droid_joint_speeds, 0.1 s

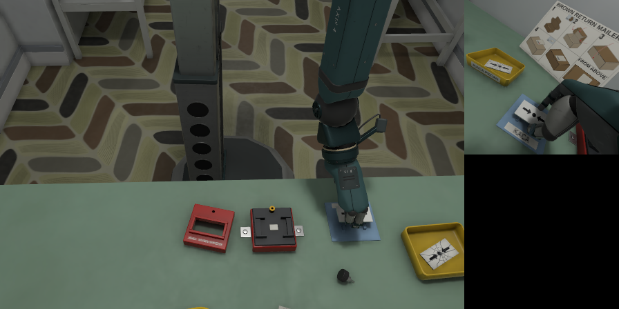R joints 72 80 94 -33 19, 252 -504 32, 20 1 -98, 5 -100 1, 20, tips 15 20 124, 15 66 125, 6 44 65. Torso joints 935. Base. Camera 15 -859 701, -1 60 -80, 100 3 1

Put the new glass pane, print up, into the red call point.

[0.10, -0.48, 0.38, 0.16, -0.12, 0.94, 0.000, 0.000, 0.000, 0.000, 0.000, 0.000, 0.000, 0.000, 0.000, 0.000, 0.000, 0.000, 0.00]
